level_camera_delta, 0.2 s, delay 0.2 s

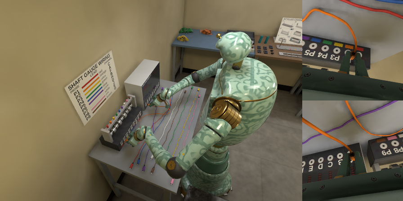R -49 943 954, -60 76 25, -40 -1 -92, 13. L -197 950 623, -59 76 25, -40 -1 -92, 13. Base. Camera 1014, -3 68 73, 100 5 0

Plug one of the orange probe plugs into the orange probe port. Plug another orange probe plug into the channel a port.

R500506504500500500487 L500505502500500500487 B500500500
